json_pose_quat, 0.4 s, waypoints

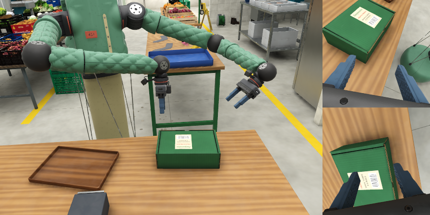R 690 184 205, 23 -9 -97, -88 39 -25, 60. L 786 510 211, -8 -79 -61, -100 10 0, 70. Base. Camera 1665 -151 778, -83 28 -48, 35 94 -6
{"right": {"position": [0.690, 0.184, 0.205], "rotation": [0.072, -0.541, 0.832, -0.103], "gripper": 0.060}, "left": {"position": [0.786, 0.510, 0.211], "rotation": [0.327, 0.604, -0.664, 0.295], "gripper": 0.070}, "base": [0.000, 0.000, 0.000]}

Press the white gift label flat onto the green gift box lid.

{"right": {"position": [0.676, 0.173, 0.210], "rotation": [0.069, -0.540, 0.833, -0.102]}, "left": {"rotation": [0.326, 0.603, -0.666, 0.294]}, "base": [-0.001, 0.000, -0.001]}
